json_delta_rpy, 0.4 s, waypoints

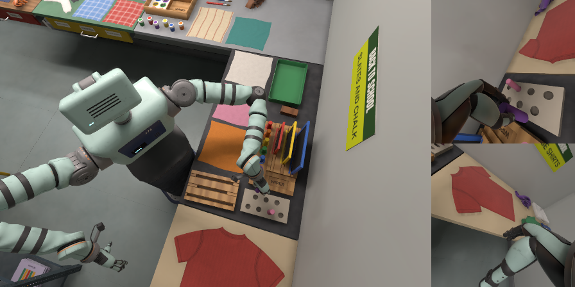R 346 -365 172, -12 0 -99, 99 0 -12, 81, tips 13 -10 103, 18 89 104, 3 90 105. L 538 237 129, 0 1 -100, -100 -7 0, 15, tips 13 -24 104, 17 -53 105, 3 -52 105. Base. Camera 546 46 1049, -30 19 -93, 66 75 -6

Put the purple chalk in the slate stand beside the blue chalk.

{"right": {"position": {"x": -0.8, "y": 1.2, "z": 0.8}, "rotation": {"roll": -0.1, "pitch": 0.0, "yaw": 0.0}}, "left": {"position": {"x": -60.4, "y": 77.2, "z": -0.9}, "rotation": {"roll": -0.5, "pitch": 0.0, "yaw": 0.0}, "grip": 0.01, "thumb": {"thumb_x": 0.9, "thumb_y": -10.7, "thumb_z": -3.2}, "index": {"index_x": -0.4, "index_y": 8.1, "index_z": -2.5}, "middle": {"middle_x": 0.3, "middle_y": 4.1, "middle_z": -1.6}}}
